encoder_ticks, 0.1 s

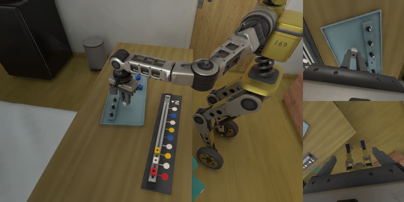R joints 123 18 -87 98 -57 98 -97, 341 -16 300, 0 0 -100, 0 -100 0, 110. L joints 51 82 -50 70 -95 89 -98, 376 607 61, 0 1 -100, 99 11 0, 17. Torso joints 367. Base. Camera -30 984 641, 39 -56 -73, -81 -59 1
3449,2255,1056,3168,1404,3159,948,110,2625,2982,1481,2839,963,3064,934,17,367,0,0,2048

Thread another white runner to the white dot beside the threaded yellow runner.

3449,2256,1056,3168,1404,3159,948,110,2580,3061,1468,2969,1020,3025,1037,0,367,0,0,2048
